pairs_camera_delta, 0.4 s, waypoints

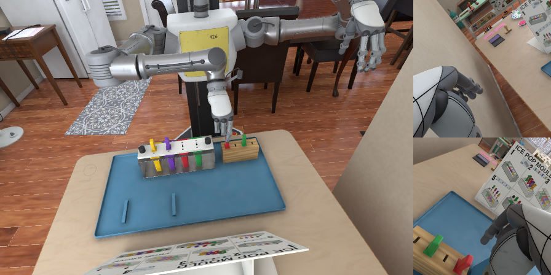R 67 -19 794, 6 73 68, 12 67 -73, 35, tips 13 15 134, 16 86 135, 7 47 80, -11 44 71. L 439 -241 683, 6 73 68, -12 -67 73, 104, tips 9 10 133, 25 -112 135, 7 -113 135, -11 -113 131. Base. Camera 1403, -6 -73 -68

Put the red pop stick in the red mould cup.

R: position x=+6 y=+15 z=+12 rotation rx=+0.0 ry=+0.0 rz=-0.1 grip=-9 thumb thumb_x=+1 thumb_y=+7 thumb_z=+0 index index_x=+0 index_y=-8 index_z=+0 middle middle_x=+0 middle_y=+0 middle_z=+0 ring ring_x=+0 ring_y=+0 ring_z=+0 | L: position x=+1 y=+0 z=+0 | base forward=+0 left=+0 turn_left=+0.0
